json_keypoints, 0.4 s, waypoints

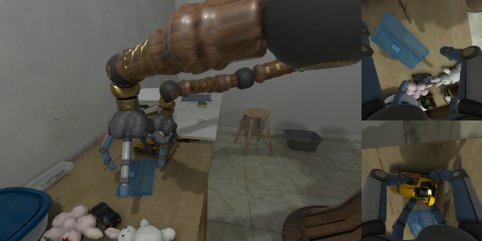R 886 -55 32, 30 -9 -95, -64 72 -27, 75, tips 0 -52 175, 50 -10 177, -11 42 174, -42 8 175. L 842 214 118, -1 0 -100, -96 -29 1, 130, tips 0 75 179, 146 0 158, 0 -74 179, -146 0 158. Camera 579 644 433, 24 -91 -35, -97 -25 -4
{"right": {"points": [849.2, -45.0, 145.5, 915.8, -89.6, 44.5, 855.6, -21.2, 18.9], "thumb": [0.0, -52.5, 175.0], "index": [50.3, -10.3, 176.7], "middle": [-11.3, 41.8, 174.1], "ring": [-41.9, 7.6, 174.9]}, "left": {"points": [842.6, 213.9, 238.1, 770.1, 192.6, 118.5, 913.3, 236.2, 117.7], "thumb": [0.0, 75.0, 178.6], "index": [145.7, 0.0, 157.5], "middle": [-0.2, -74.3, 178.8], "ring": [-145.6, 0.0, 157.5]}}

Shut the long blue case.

{"right": {"points": [851.4, -45.0, 142.9, 916.5, -90.5, 41.2, 855.4, -21.8, 16.0], "thumb": [0.0, -53.5, 175.0], "index": [51.4, -10.6, 176.7], "middle": [-11.3, 42.8, 174.1], "ring": [-42.9, 7.7, 174.9]}, "left": {"points": [842.7, 213.8, 238.0, 770.1, 192.5, 118.5, 913.6, 236.2, 117.6], "thumb": [0.0, 75.1, 178.9], "index": [145.9, 0.0, 157.3], "middle": [-0.2, -75.1, 178.7], "ring": [-145.9, 0.0, 157.4]}}
